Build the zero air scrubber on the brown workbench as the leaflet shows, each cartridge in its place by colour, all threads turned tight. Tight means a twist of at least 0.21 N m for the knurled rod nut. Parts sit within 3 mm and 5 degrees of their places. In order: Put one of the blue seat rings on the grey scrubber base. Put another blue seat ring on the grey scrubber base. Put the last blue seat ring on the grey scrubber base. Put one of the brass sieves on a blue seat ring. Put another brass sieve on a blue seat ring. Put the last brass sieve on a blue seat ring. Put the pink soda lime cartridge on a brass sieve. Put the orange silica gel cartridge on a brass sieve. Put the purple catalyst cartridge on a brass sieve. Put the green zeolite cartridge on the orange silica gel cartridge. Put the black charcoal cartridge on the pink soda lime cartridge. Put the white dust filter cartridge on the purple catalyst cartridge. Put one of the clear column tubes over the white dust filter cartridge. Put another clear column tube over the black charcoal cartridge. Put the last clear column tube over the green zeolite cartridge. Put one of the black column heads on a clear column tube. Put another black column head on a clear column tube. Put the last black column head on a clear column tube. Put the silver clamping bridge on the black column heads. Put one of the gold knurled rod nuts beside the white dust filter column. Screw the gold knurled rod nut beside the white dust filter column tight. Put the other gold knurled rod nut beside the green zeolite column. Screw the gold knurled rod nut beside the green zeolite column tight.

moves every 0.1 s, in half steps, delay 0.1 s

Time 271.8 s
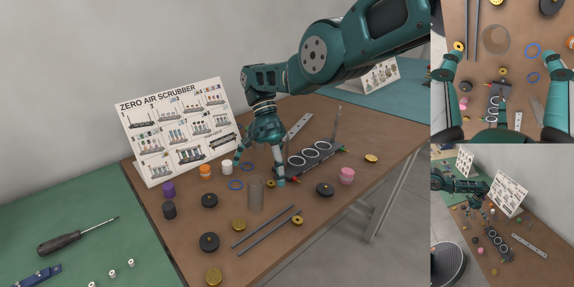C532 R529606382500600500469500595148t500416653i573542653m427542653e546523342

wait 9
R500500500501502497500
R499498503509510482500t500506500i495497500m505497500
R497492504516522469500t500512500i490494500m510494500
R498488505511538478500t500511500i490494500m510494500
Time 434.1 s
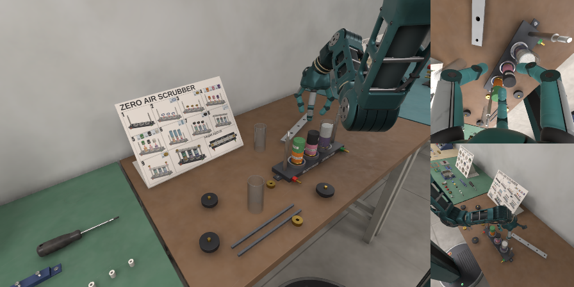C532 R578594437501600500557500418060t500461653i533519653m467519653e577558361

R413500518500476500500
R398500521500474500500
R400500520499474503500
R425500516501482502500
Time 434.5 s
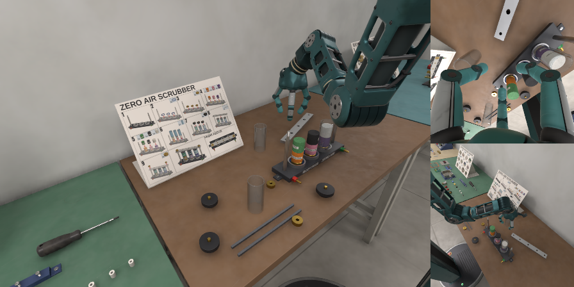C532 R559594441501600500571499430060t500461653i533519653m467519653e573556365

R449500510501488502500
R451502509501488502500
R440504510500486500500
R438512511500486500500
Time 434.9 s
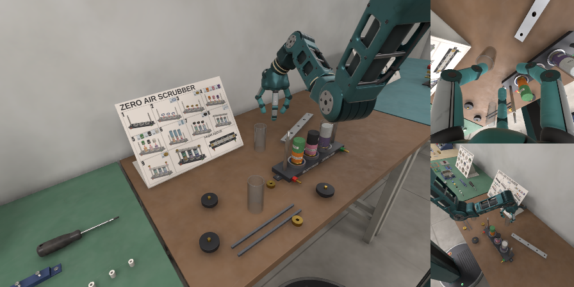C532 R546595444500600500578500438060t500461653i533519653m467519653e569555370

R446522512501488502500
R470532507
R492532502500498500500
R501522497
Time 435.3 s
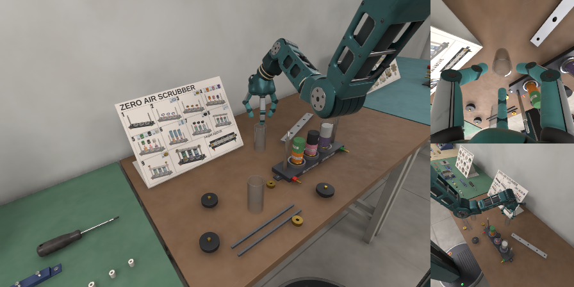C532 R536600446500600500582500443060t500461653i533519653m467519653e565553373

hold
hold
hold
hold
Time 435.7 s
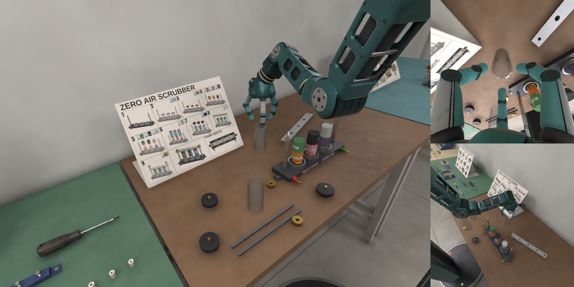C532 R537602446500600500583500444060t500461653i533519653m467519653e565554372

hold
hold
R501512502
R499528503
R499536503
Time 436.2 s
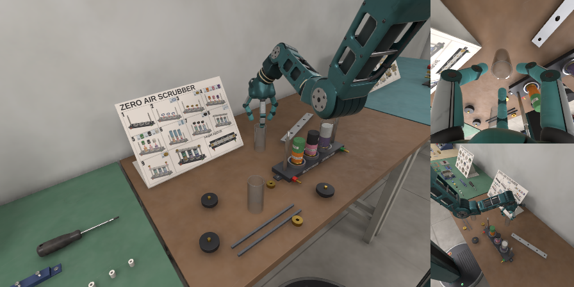C532 R537603446500600500583500444060t500461653i533519653m467519653e565554372

R498536501
R500532500
R502526499
R502516499
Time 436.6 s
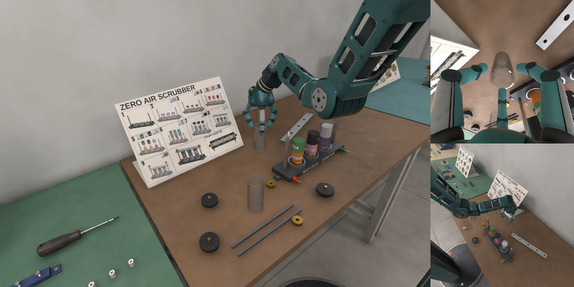C532 R536610446500600500583499444060t500461653i533519653m467519653e565554372

hold
hold
hold
Rt500505500i495497500m505497500
hold
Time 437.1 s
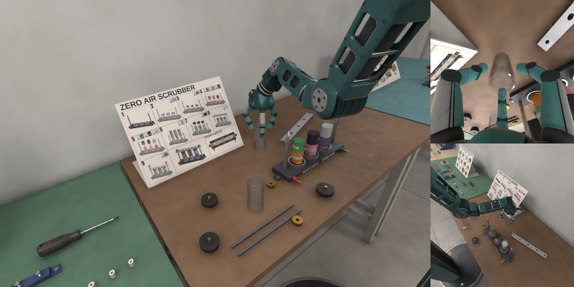C532 R537612446500600500583500444060t500462653i533519653m467519653e565554372

Rt500505500i495497500m505497500
Rt500505500i495497500m505497500
Rt500505500i495497500m505497500
Rt500505500i495497500m502499500
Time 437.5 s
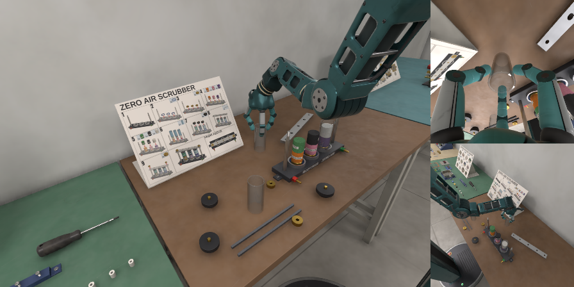C532 R537612446500600500583500444046t500468653i527515653m473516653e565554372

Rt500503499i496498498m505497498
Rt500507497i491495496m510494496
Rt500511495i486492493m515491493
Ri486492494
hold
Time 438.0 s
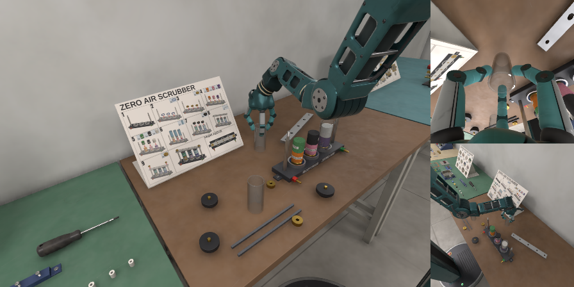C532 R537613446500600500583500444042t500470652i525514652m475515652e565554372

hold
R498486501
R498472501
R500462500
R504454498
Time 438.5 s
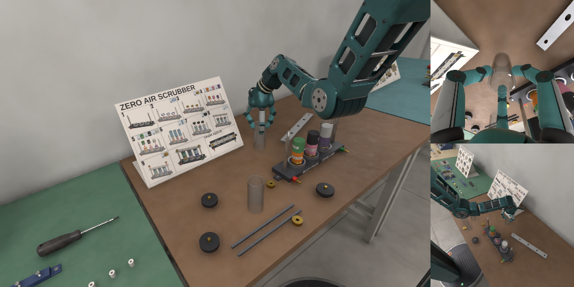C532 R536609446500600500583500444042t500470652i525514652m475515652e565554372

R518440491500504500500
R534428483500510500500
R542430476500512500500
R544438475498514501500
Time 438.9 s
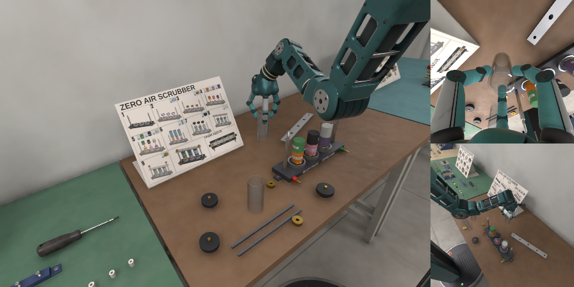C532 R540597444500600501581500441042t500470652i525514652m475515652e566554370

R536456482498512501500
R528470485499508498500
R536466482499510498500
R550456474497518499500
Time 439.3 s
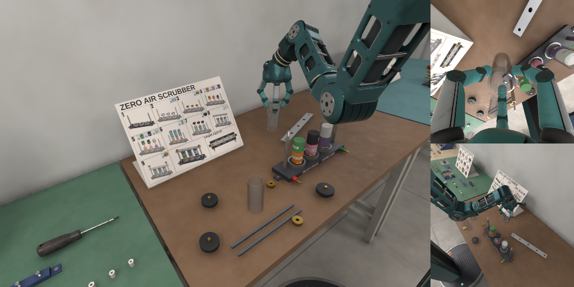C532 R548586440500600501575501434042t500470652i525514652m475515652e569555368

R572456461498526501500
R590466452500532500500
R595488449499534498500
R588506453497534499500
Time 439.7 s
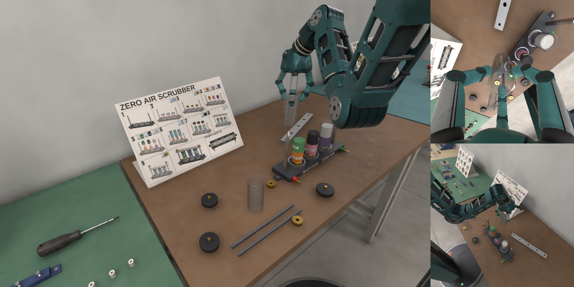C532 R563577432499600501562501422042t500470652i525514652m475515652e573557363

R567514464497528499500
R544512477499520498500
R521506489
hold
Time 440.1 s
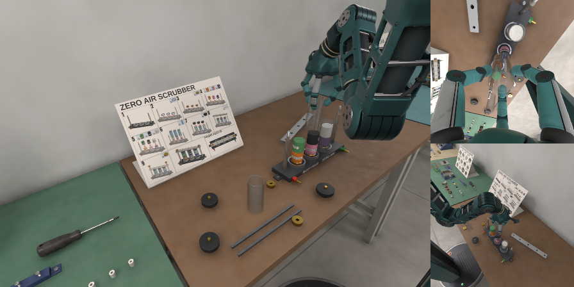C532 R578579424499600500544501410042t500470652i525514652m475515652e575559355

hold
R501500502
hold
hold
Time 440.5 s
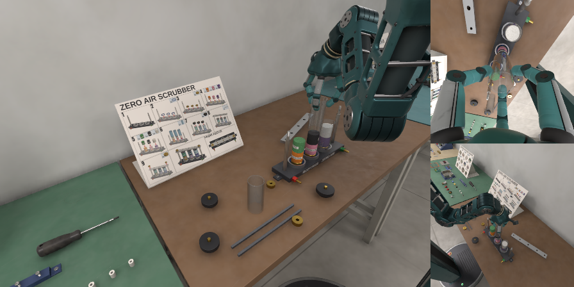C532 R579579423500600500544500410042t500470652i525514652m475515652e575559354

hold
R500510500
R502520499
R502526499
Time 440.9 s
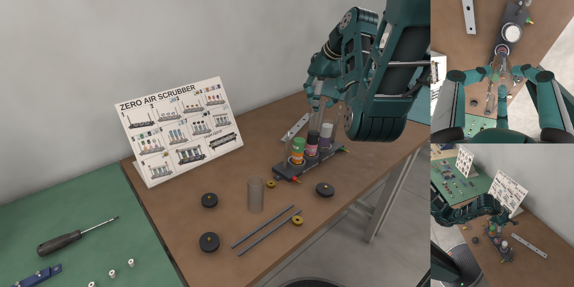C532 R579581424500600500544500410042t500470652i525514652m475515652e575559354

R502530499
R500542500
R500554500
R499566498
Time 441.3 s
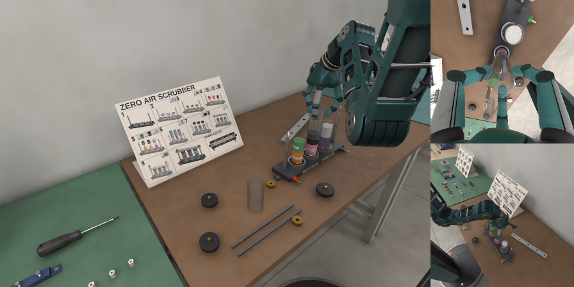C532 R579589424500600500544500410042t500470652i525514652m475515652e575560350

R499568498
R499556498
R500540500
R500530500
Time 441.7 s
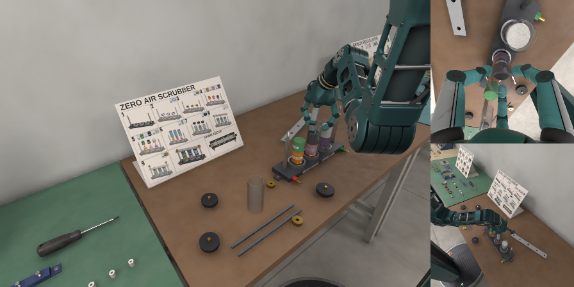C532 R579602423500600500544500410042t500470652i525514652m475515652e574560345

R500524500
R500512500
hold
hold
